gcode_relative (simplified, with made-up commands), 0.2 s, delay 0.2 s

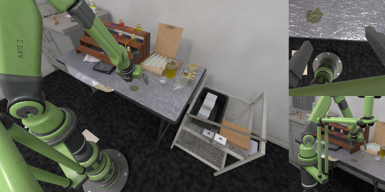R 403 -66 189, 46 11 -88, 41 -90 10, 104. Camera 58 -428 634, 49 44 -75, 67 -75 0

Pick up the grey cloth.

G91 G1 X5.0 Y41.2 Z-3.6 A-1.0 B0.8 C1.2 S104.0
